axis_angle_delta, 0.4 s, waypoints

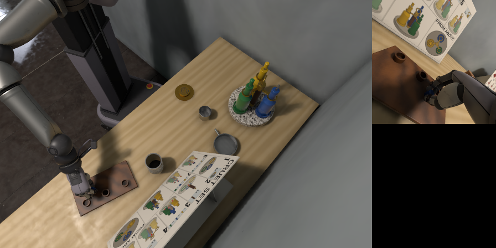R 267 -648 27, 9 -4 -99, 60 -80 9, 6, tips 13 29 104, 20 48 105, 5 49 105, -8 34 54. Base. Camera 614 -680 873, -13 40 -91, 95 32 0

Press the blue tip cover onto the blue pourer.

position: 0.0 0.0 0.0; gripper: 0.0; thumb: 0.1 1.3 -0.4; index: -0.1 -0.7 -0.2; middle: 0.0 -0.6 -0.3; ring: 0.0 0.0 -0.3
base: 0.0 0.0 0.0
